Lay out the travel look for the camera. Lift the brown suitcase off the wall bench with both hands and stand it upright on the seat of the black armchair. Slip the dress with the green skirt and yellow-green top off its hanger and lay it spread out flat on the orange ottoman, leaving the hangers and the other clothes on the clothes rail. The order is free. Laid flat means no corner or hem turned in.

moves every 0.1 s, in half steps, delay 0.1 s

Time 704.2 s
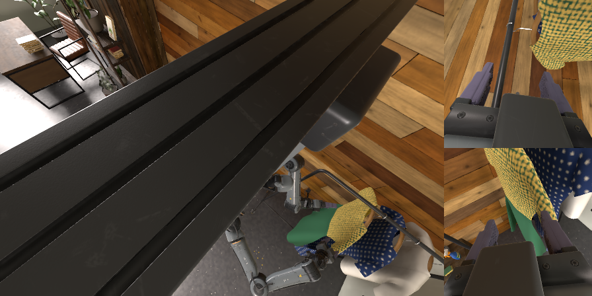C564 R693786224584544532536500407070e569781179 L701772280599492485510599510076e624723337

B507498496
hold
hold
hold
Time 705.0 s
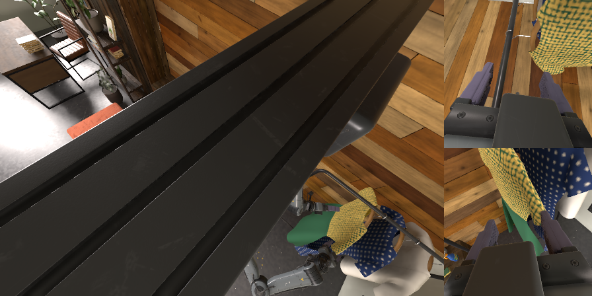C564 R695786220584544531535500406070e570781177 L703772276598492484510599510076e627723334

R599528510493488517500 L565456557494476500500e501492518
R595528508493490517500 L561462557494476502500
R587528511493492515500 L559466555496474500500
R577528512493494511495 L561472553496474500495
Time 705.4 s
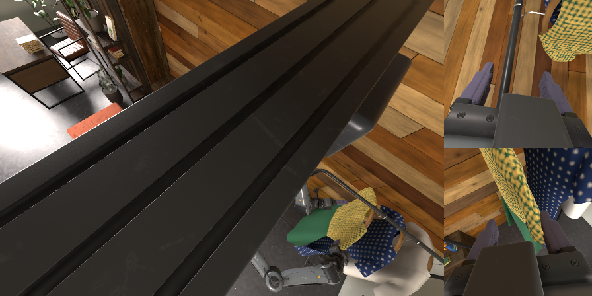C564 R714792222575555536543501410066e591774190 L716764287600492502507599507076e626721336

R565528513495496508500 L558476549496474500500
R555528514497498506500 L558480545498474498490
R543528514 L553488538498476498500e518530476
R533526515498500500500 L547492534498476498494
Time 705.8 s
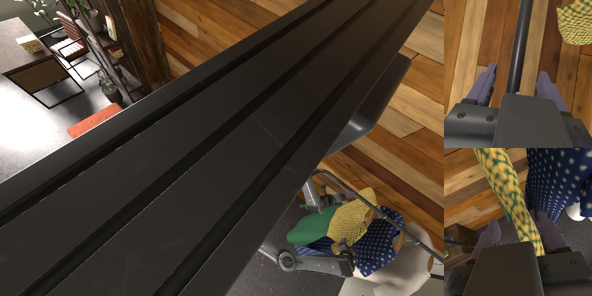C564 R729798225570561537547501411061e608768212 L730758298597492522506600506066e632725336

R529526514 L540492527500480498500
R527522514 L536494521500484498500
R517512509 L523498514500490500500
hold
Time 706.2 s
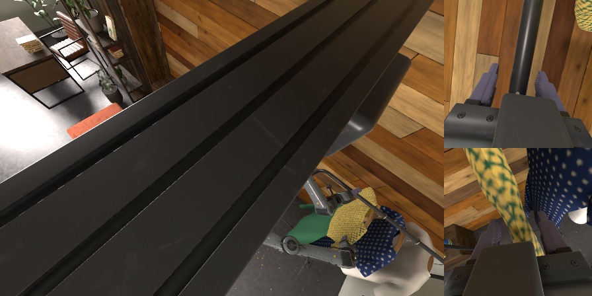C564 R736804228569562537547500412061e615769228 L740756305592491537507600507060e636732331

hold
R500502500500500500460 L500500498500500500460
R500502500500500500460 L500500500500500500460
R500500500500500500460 L500500500500500500460
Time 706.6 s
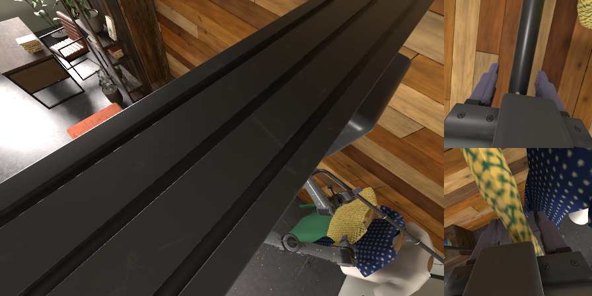C564 R737804228570562537547500412061e616770229 L741757305592492539506600507060e636733330

hold
R500500500500500500460 L500500500500500500460
R500500500500500500460 L500500500500500500460
R500500500500500500490
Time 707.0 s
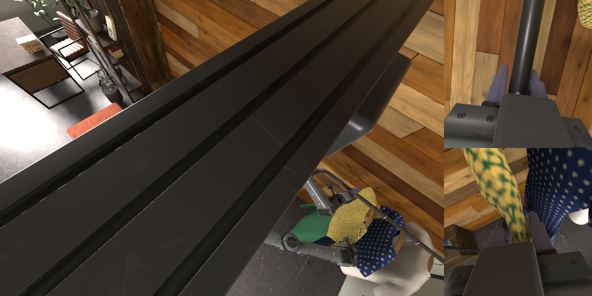C564 R737804228570562537547500412030e616770229 L741757305592492539506600507029e636733330

R500500500500500500490
R500500500500500500491
hold
R500500500500500500480
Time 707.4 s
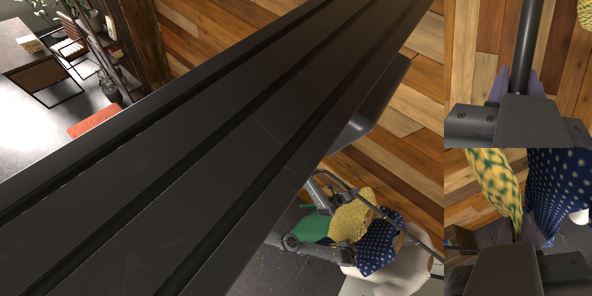C564 R737805228570562537547500412020e616770229 L741757305592492539506600507029e636733330

hold
hold
hold
hold
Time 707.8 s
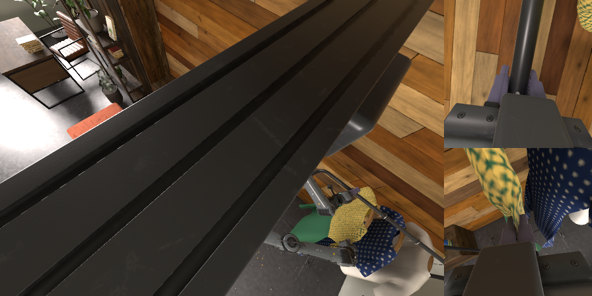C564 R737804228569562537547500412007e616770229 L741757305592492539506600507029e636733330

hold
hold
hold
L498496500
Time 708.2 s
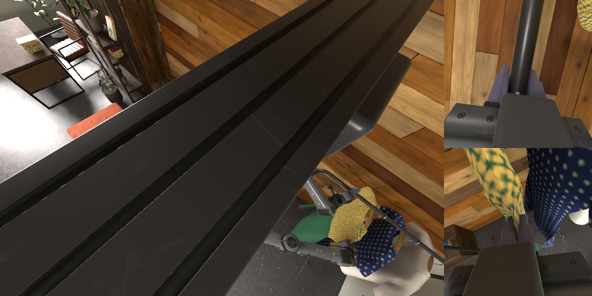C564 R737805228569562537547500412007e616770229 L741757305592492539506600507029e636733330

hold
hold
hold
hold
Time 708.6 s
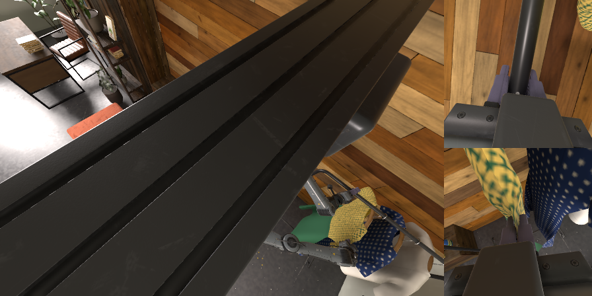C564 R737805228569562537547500412007e616770229 L740757305592492539506600507029e636733330

R482500479e479498442
R463496461
R454490448
R454490454
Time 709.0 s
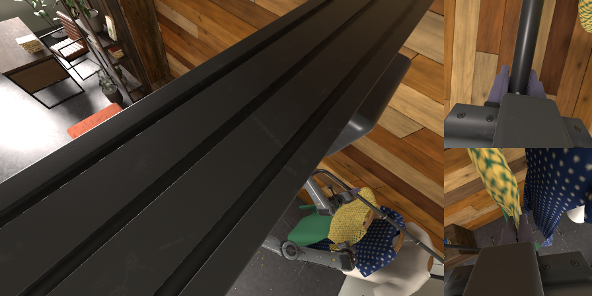C564 R733804224570562536546500411007e611770218 L740757305592492539506600507029e636733330

R454494454
R454496452
R456496455
R458498457500502500500
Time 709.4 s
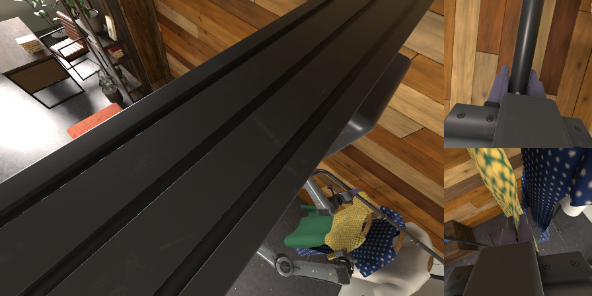C564 R723802214570562537547500412007e602772202 L740757305592492539506600507029e636733330

R463500461
R467502465
R469502466
R471506468
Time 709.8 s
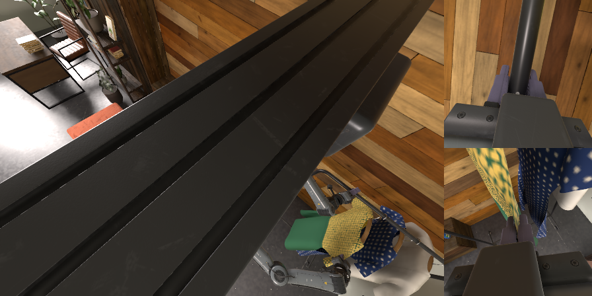C564 R715802206570562536546500411007e594774193 L740757305592492539506600507029e636733330

R482524481
R496542496
R502552504
R504554506502500498500
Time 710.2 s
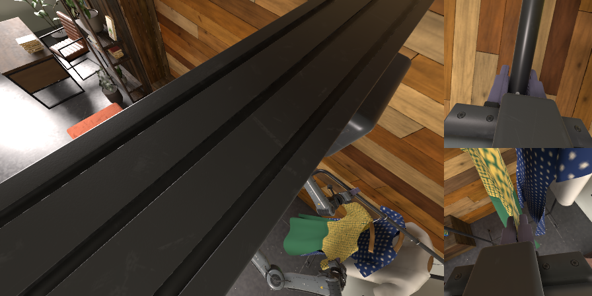C564 R711808202570562536546500411007e590778189 L740757305592492539506600507029e636733330

R511554511502502496500
R519556516502506496500
R530556526503508494500
R539556533505510490500
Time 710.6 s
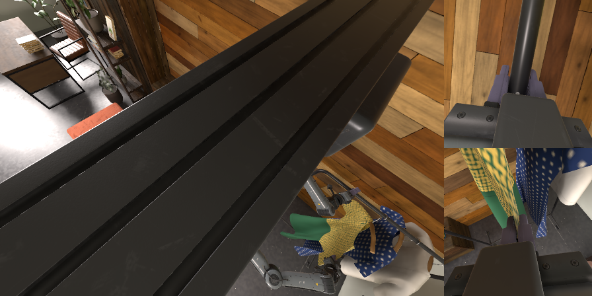C564 R714820205572560536545500411007e590785189 L740757305592492539506600507029e636733330

R543558539505512488500
R548556542505514488500e518546521
R554552546505516488500e523544530
R558548549503520488500e529544540
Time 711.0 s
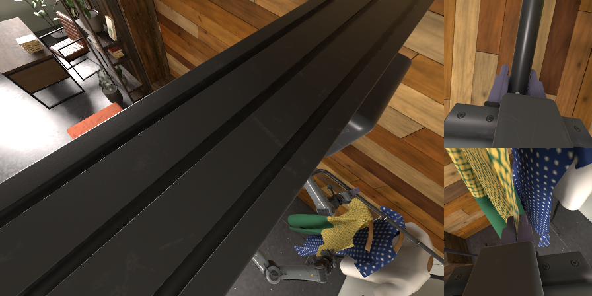C564 R723832213579553532537500407007e593796193 L740757305592492539506600507029e636733330

R563546553503524488500
R560540551503524488500
R539524533
R513508513502506498500
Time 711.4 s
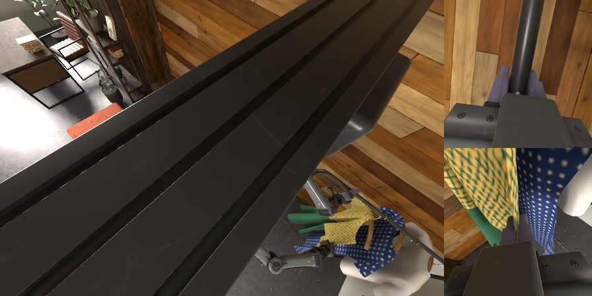C564 R736842224587545520522500403007e600805203 L740757305592492539506600507029e636733330

R502498500
hold
hold
hold
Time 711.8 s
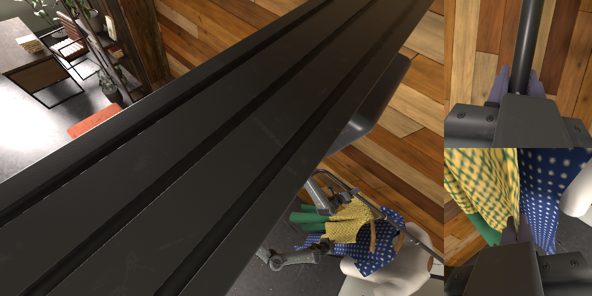C564 R737843225588544518520500402007e601806205 L740757305592492539506600507029e636733330

R502498502
hold
hold
R502500500
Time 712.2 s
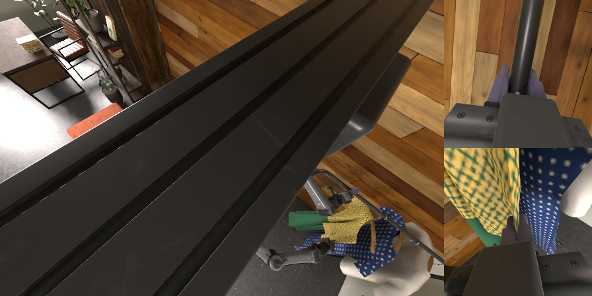C564 R737843225588544518520500402007e601806205 L740757305592492539506600507029e636733330

hold
hold
hold
hold
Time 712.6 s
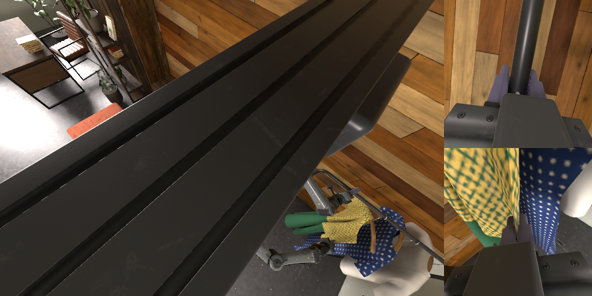C564 R737843225588544518520500402007e601806205 L740757305592492539506600507029e636733330

hold
hold
hold
hold
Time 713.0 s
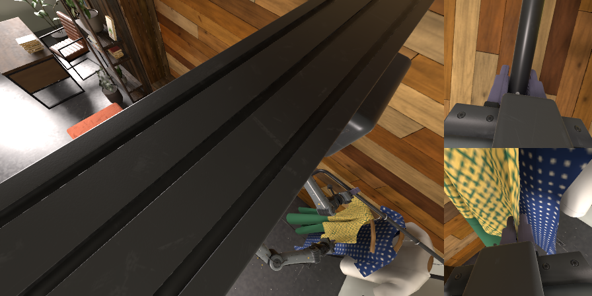C564 R737843225588544518520500402007e601806205 L740757305592492539506600507029e636733330

L500496500500500500540
L500496500500500500540
L500496502500500500540
L500498500500500500538
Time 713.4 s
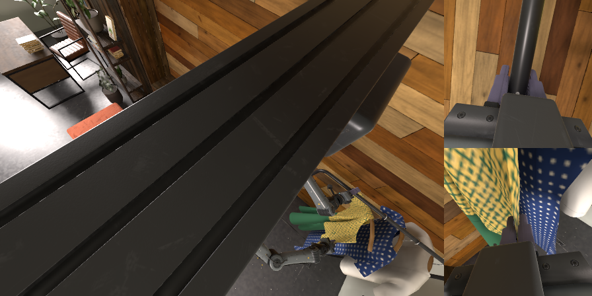C564 R737843225588544518520500402007e601806205 L740757305592491539506600507032e636733330

L500504498
hold
L496502496500502500504
L468506479500514502500
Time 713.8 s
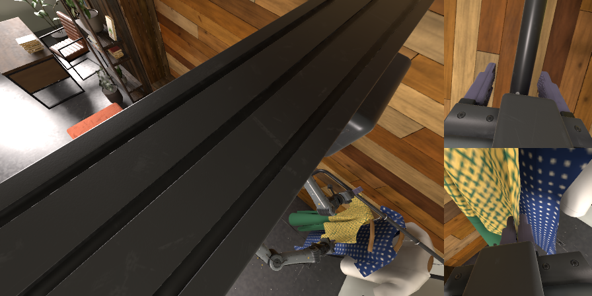C564 R738843225588544518520500402007e601806205 L740756305592491539507600507070e636733330

R502500502 L440514459500528502500
R504502506500502498500 L432520453500534502500
R509502509500504498500 L436526453500534504503
R513502515500506498500 L442530453498534504500
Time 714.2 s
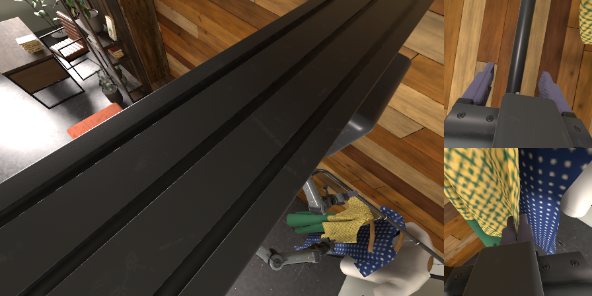C564 R738843226588543518519500402007e602806206 L730759298597492522507600506073e632725336

R518502519500506498500 L446536450498534504500
R520504518500508498500 L448540452498534504500
R522506518500510498500 L450542454497534506500e492486521
R522506520500508498500 L450542454497534506500
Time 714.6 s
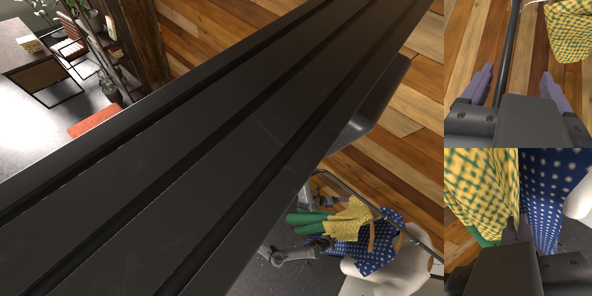C564 R742844229590542513515500401007e604807210 L717767287600495496505600503076e630721341

R522504520500508498500 L448544454498534504504
R522502520500508498500 L448544454498534504500e523506532
R520504518500508498500 L452540458498532504500e540516545
R511502511 L472522474498520502500e529514532
